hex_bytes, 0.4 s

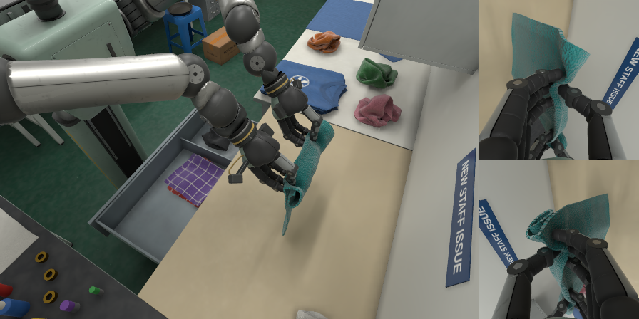R 89 507 304, 63 73 -28, -60 68 41, 3, tips 0 -6 143, 23 0 143, 0 14 148, -23 5 146. L 161 509 434, 56 74 -39, 67 -67 -31, 2, tips 0 6 142, 23 -4 144, 0 -14 147, -23 -7 145. Base. Camera 1592, -4 81 59, 100 4 0

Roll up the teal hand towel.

800800800800800800FFF800800800800800800800800800800800800800800800800800800FFF800800800800800800800800800800800800800800800
